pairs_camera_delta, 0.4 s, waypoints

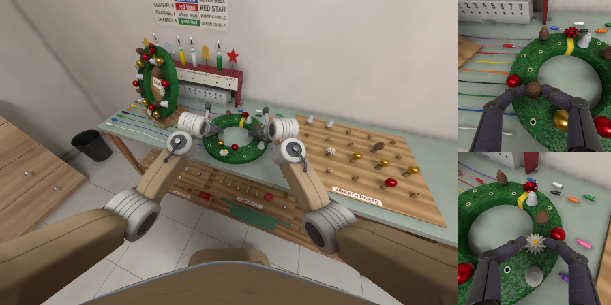R 130 -86 680, -11 -8 99, 99 -13 10, 29, tips 0 -22 146, 0 24 146. L -72 -100 683, 15 -8 99, 98 16 -13, 22, tips 0 18 145, 0 -20 146. Base. Head 0 50. Camera 541, 0 -64 -77

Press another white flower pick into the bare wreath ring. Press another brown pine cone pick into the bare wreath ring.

R: position x=+0 y=+3 z=+2 grip=-16 thumb thumb_x=+0 thumb_y=+16 thumb_z=-5 index index_x=+0 index_y=-24 index_z=-9 | L: position x=-1 y=+2 z=+4 rotation rx=+0.1 ry=+0.5 rz=+0.2 grip=-15 thumb thumb_x=+0 thumb_y=-30 thumb_z=-16 index index_x=+0 index_y=+46 index_z=-29 | head pan=+0.5 tilt=-0.2
